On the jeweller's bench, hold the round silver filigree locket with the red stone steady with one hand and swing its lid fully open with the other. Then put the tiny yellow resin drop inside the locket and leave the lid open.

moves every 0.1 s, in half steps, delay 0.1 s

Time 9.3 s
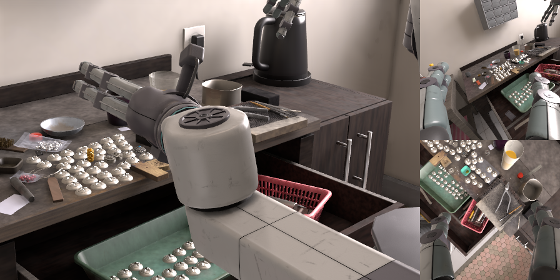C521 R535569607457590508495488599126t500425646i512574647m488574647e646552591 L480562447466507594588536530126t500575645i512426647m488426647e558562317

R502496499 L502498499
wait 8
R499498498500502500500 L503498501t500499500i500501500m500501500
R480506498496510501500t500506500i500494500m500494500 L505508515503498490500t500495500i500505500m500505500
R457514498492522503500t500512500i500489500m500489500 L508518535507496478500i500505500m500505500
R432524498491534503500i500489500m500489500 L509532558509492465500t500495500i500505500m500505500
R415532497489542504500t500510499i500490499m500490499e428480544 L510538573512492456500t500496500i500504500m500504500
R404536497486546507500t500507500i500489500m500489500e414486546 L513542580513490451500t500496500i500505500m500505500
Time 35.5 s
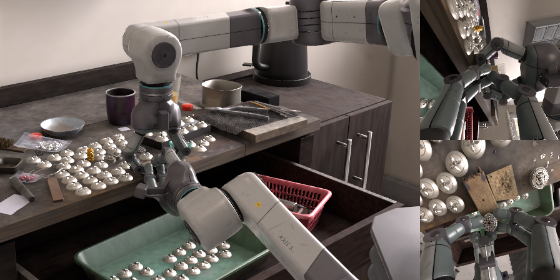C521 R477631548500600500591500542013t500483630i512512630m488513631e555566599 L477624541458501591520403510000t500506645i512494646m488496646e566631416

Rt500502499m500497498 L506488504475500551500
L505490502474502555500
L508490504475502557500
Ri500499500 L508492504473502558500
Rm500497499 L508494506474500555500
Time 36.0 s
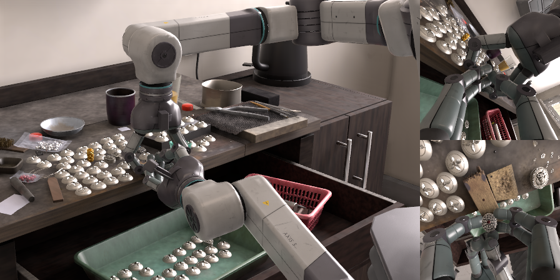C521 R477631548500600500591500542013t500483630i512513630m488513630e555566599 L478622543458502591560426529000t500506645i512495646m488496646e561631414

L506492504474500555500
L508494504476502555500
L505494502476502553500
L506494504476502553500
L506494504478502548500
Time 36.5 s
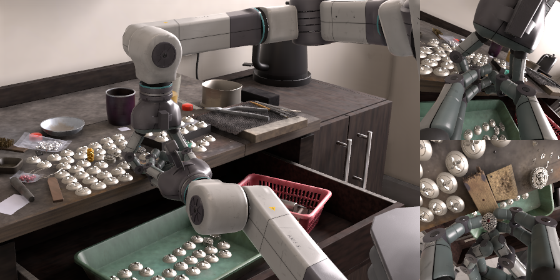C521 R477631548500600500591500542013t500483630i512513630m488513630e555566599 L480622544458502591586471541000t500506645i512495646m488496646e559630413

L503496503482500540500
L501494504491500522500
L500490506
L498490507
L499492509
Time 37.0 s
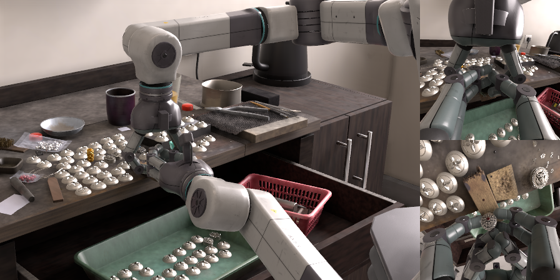C521 R477631548500600500591500542013t500483630i512513630m488513630e555566599 L480621546458502591591500542000t500506645i512495646m488496646e557629413

L497492510
L497494510
L496496508
L498496505
L499496504
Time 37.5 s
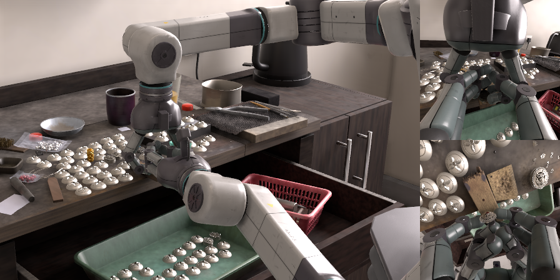C521 R477631548500600500591500542013t500483630i512513630m488513630e555566599 L479620548458502591591500542000t500506645i512495646m488496646e556628416

L499496504
L499496504
hold
L501496502
hold
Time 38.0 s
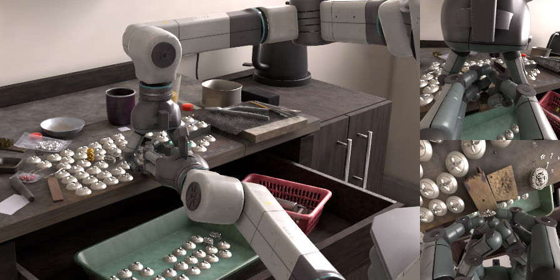C521 R477631548500600500591500542013t500483630i512513630m488513631e555566599 L478620550458502591591500542000t500505645i512495646m488496646e555627417

hold
L506496492
L509496484
L513496477
R501494497 L517496469
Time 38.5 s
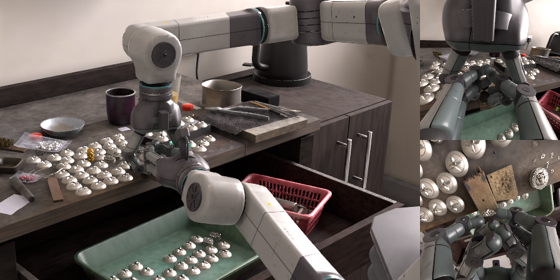C521 R477631548500600500591500542013t500483630i512513630m488513631e555566599 L479620548458502591591500542000t500505645i512495646m488496646e556628416

R501488497 L520492459e503510459
R502482499 L524482452
R499476509500502500500 L528472440
R494474521500506500500 L534462431
R487476542500512500500 L536458426
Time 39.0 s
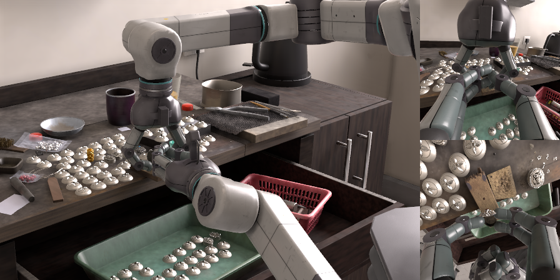C521 R476628548500600500591500542013t500483630i512513630m488513631e555565600 L484617538458502591591500542000t500505645i512495646m488496646e558631404

R481482561500518500500t500502499m500498500 L535456429
R474486579500522500500 L530462439
R470488586501522502500 L524470454
R469490589503522501500m500498499 L514482474
R470490591503524501500
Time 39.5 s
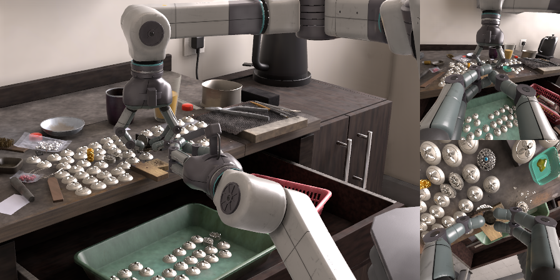C521 R471624565500600500596500527012t500484630i512513630m488513631e558563601 L491608522458502591591500542000t500505645i512495646m488496646e561632388

R472490586500524500500
R472490590500524500500
R472490586501522502500
R471490588503524501500
R472490586503524501500
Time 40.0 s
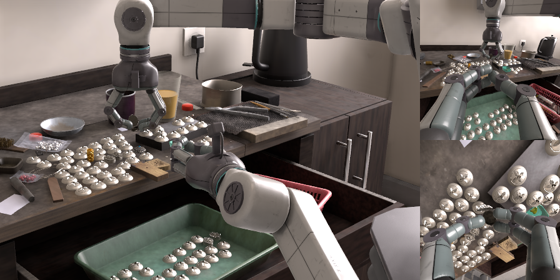C521 R463623588500600499600500507012t500484630i512513630m488513631e556563601 L492607521458502591591500542000t500505645i512495646m488496646e561632387

R473492581500522500500
R480500564501516502500
R486508545503512501500
R494518525503508501500
R498524507
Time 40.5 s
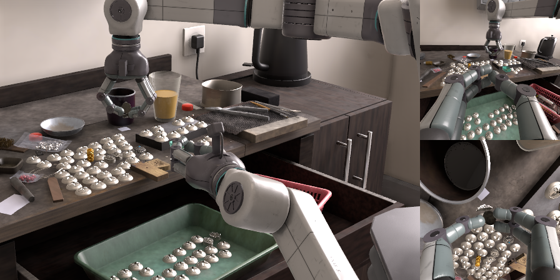C521 R457623607500600500599500490012t500484630i512513630m488513631e551563597 L492607521458502591591500542000t500505645i512495646m488496646e561632387

R502528499
R502528499
R502522499
R503516497
R501506497
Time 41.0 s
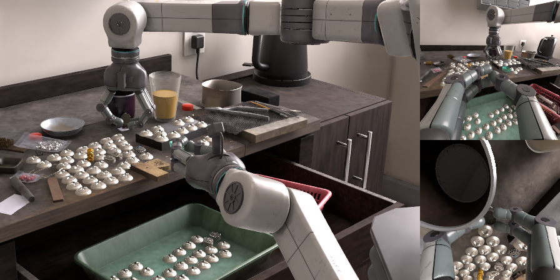C521 R456631609500600500599500488012t500484630i512513630m488513631e550566597 L492607521458502591591500542000t500505645i512495646m488496646e561632387

R501500497
hold
hold
hold
R501500497
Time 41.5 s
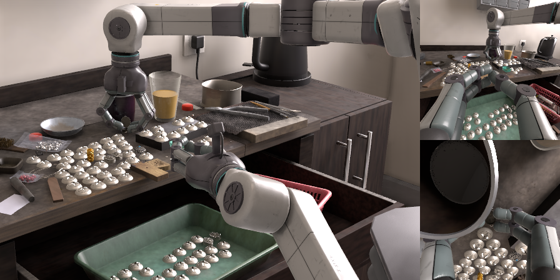C521 R456632608500600500599500488012t500484630i512513630m488512631e550566596 L492607521458502591591500542000t500505645i512495646m488496646e561632387

R501502497
R501504497
R504496499
R504494499i500498500m500497498
hold
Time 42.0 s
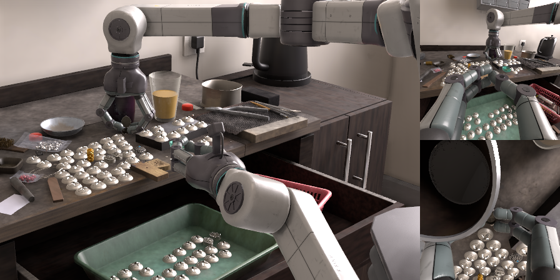C521 R456633608500600500599500488012t500484629i512513630m488513631e550566596 L492607521458502591591500542000t500505645i512495646m488496646e561632387

hold
hold
hold
Rm500498499
Rt500501500i500499500m500499500
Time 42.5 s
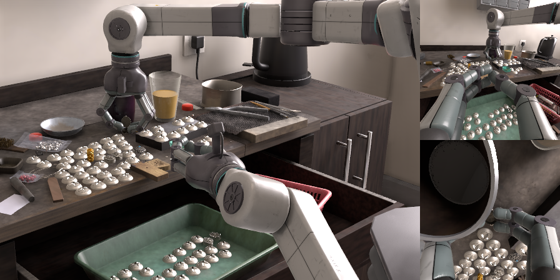C521 R456633608500600500599500488012t500484629i512513631m488512630e550566596 L492607521458502591591500542000t500505645i512495646m488496646e561632387

Rt500499500i500501500m500501500
Rt500498500i500502500m500502500
Rt500497500i500503500m500503500
Rt500494500i500507500m500507500
Rt500496500
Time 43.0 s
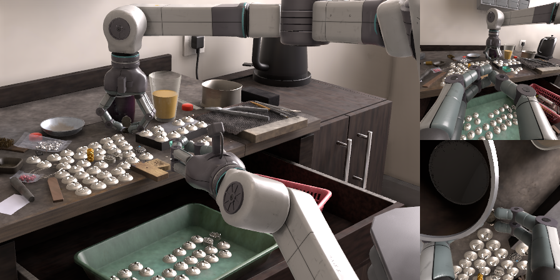C521 R456633608500600500599500488016t500482630i512515631m488514631e550566596 L492607521458502591591500542000t500505645i512495646m488496646e561632387

Rt500498500
hold
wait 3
R501494497
hold
hold
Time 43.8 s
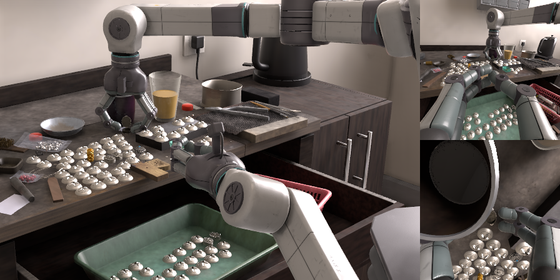C521 R456632608500600500599500488024t500479630i512520631m488520631e550566596 L492607521458502591591500542000t500505645i512495646m488496646e561632387

hold
R502500499t500505500i500496500m500496500
R501502502t500506500i500494500m500495500
Rm500495500
R502498499t500503500i500494500m500495500
Rt500503500i500494500m500495500
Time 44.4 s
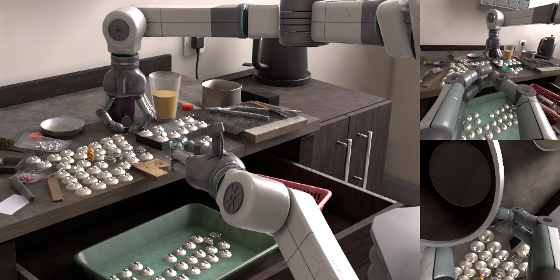C521 R456633609500600500599500488014t500484630i512515631m488515631e549566596 L492607521458502591591500542000t500505645i512495646m488496646e561632387

Rt500498500i500494500m500500499
Rt500499499i500499499m500499499
R501498497499502498500t500501498i500499498
R499498496499512498500t500503498i500499498m500498499
R498496494500522500500t500503499m500498500
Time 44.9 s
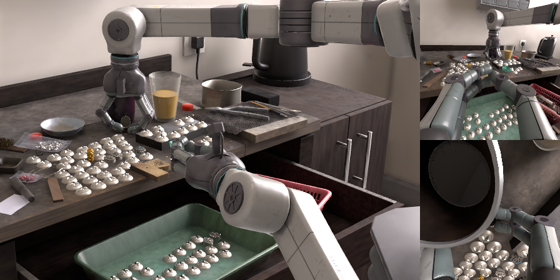C521 R456633609501600500599499487013t500483629i512512631m488514630e549566596 L492607521458502591591500542000t500505645i512495646m488496646e561632387

R499494496501528502500t500502500
R499496496501528502500
R499496496500518500500
hold
hold
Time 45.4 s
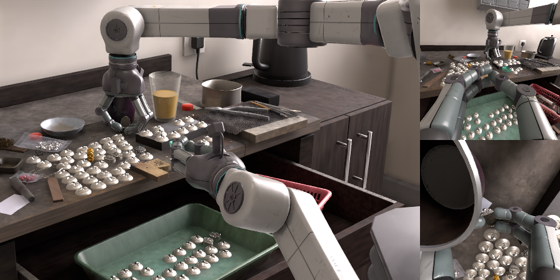C521 R455633608500600500595500468012t500484629i512513631m488514631e548567595 L492607521458502591591500542000t500505645i512495646m488496646e561632387

hold
Rt500501500i500499500
Rt500499500i500499500m500499500
Ri500501500m500501500
Rt500498500i500502500m500502500
Rt500497500i500503500m500503500
Rt500497500i500504500m500504500
Ri500505500m500504500
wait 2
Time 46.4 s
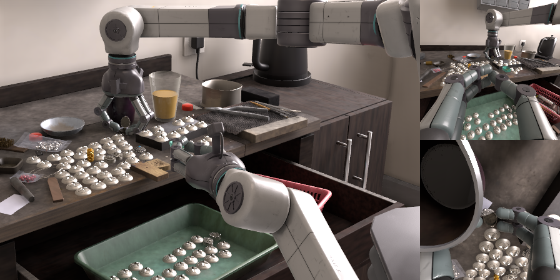C521 R455633608500600500595500468020t500480629i512517631m488518631e548567595 L492607521458502591591500542000t500505645i512495646m488496646e561632387

hold
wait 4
R504486499
R504476499
R503462497
R507452496
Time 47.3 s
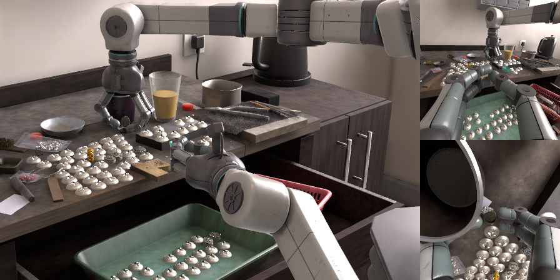C521 R455631608500600500595500468022t500480629i512519631m488519631e548566595 L492607521458502591591500542000t500505645i512495646m488496646e561632387

R518442496503498501500
R532438495505494502500
R554438498511486507500
R577442503517478513500
R595450512525470517500
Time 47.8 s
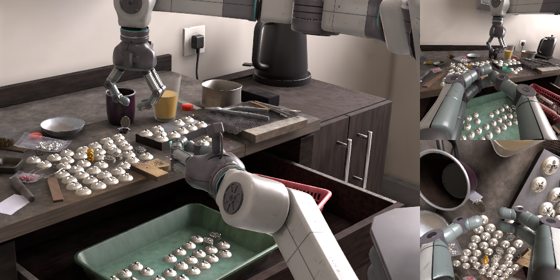C521 R462617608496600505597505475022t500480629i512519631m488519631e556561601 L492607521458502591591500542000t500505645i512495646m488496646e561632387

R605458517530464519500
R608462518532462519500
R610464518532460519500
R608468518524460515500
R607478523515462507500e632454484
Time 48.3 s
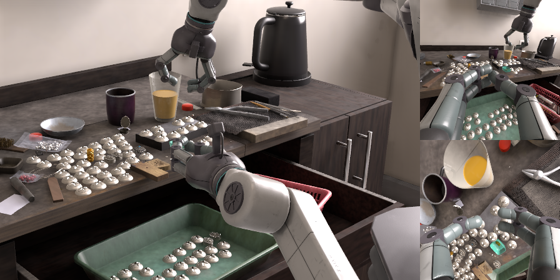C521 R486608613476594526597523506022t500480629i512519631m488519631e593550610 L492607521458502591591500542000t500505645i512495646m488496646e561632387

R609490528504466494500e615466478
R607502533494468483500e589474476
R608508537488470477500e570478476
R608512539485470474500e555480477
R610512536485470474500e547484478
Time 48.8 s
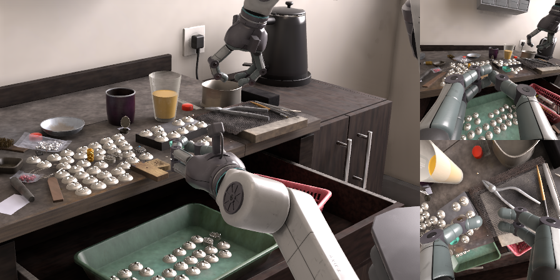C521 R516607621476595518591516538022t500480629i512519631m488519631e622540604 L492607521458502591591500542000t500505645i512495646m488496646e561632387

R608512537487470473500e536490481
R603514537487470473500e527494487
R596518533487472475500e518494490
R572530524489478480500
R552540516493486486500
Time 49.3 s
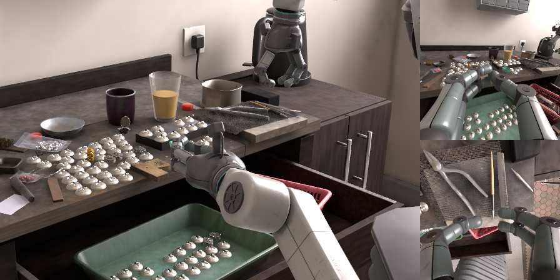C521 R542612630495600503580502559022t500480629i512519631m488519631e632537598 L492607521458502591591500542000t500505645i512495646m488496646e561632387

R525540506497492492500
R511536502
R504520499
hold
R501496497
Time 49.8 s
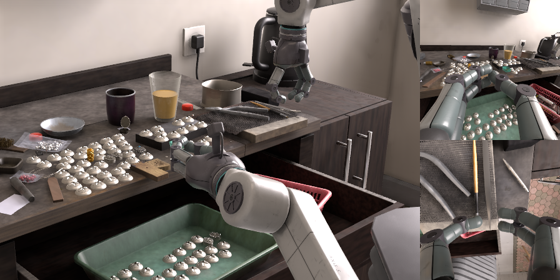C521 R547621632500600500577500563022t500480629i512519631m488519631e632537599 L492607521458502591591500542000t500505645i512495646m488496646e561632387

hold
Rt500504501i500497500m500497500
R501502497t500503500i500498499m500498499
R499506498t500503499i500498499m500498499
R499512498500502500500t500500499
R500514500t500501499i500499499m500498499
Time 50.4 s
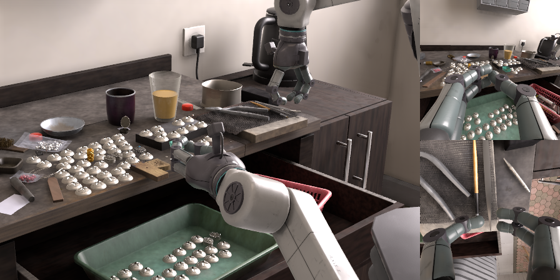C521 R546622632500600500577500563017t500483629i512517630m488517630e631537599 L492607521458502591591500542000t500505645i512495646m488496646e561632387

R500514500i500499500m500499500
R499508498m500499500
R501502497t500501501i500499501m500499501
hold
Rt500501500i500499500m500499500
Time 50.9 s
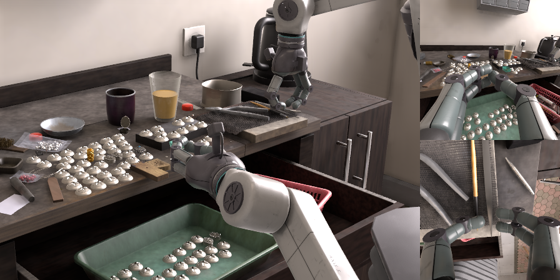C521 R546625632500600500578500563015t500484629i512516631m488516631e630537600 L492607521458502591591500542000t500505645i512495646m488496646e561632387

Rt500500501i500499500
R502498499
R502500499
R501502497
R501504497t500500499
R502504499
R502504499
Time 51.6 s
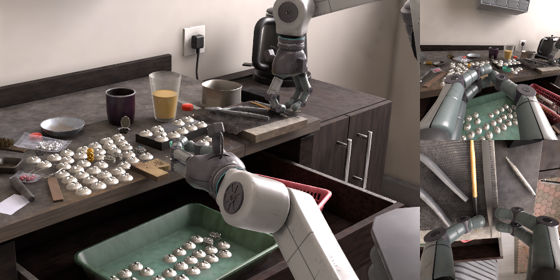C521 R546627632500600500578500563014t500484630i512515630m488515630e630537600 L492607521458502591591500542000t500505645i512495646m488496646e561632387

R504504499
R504504499
R501496497
Rt500499501
R501496497
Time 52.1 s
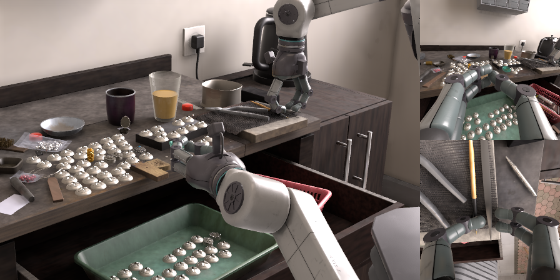C521 R546627632500600500578500563013t500485628i512515630m488515630e630538600 L492607521458502591591500542000t500505645i512495646m488496646e561632387

hold
hold
hold
Rt500499501
hold
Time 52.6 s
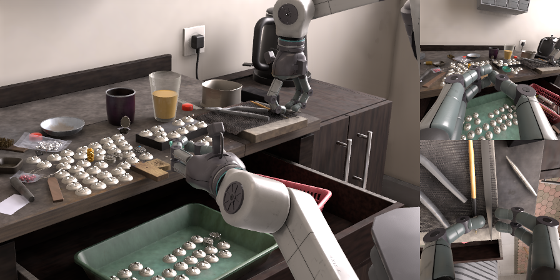C521 R546627632500600500578500563014t500484629i512515630m488515630e630538600 L492607521458502591591500542000t500505645i512495646m488496646e561632387

Rt500502501i500498500m500498500
Rt500505500i500495500m500495500
hold
Rt500504500i500495500m500495500
Rt500503500i500495500m500495500
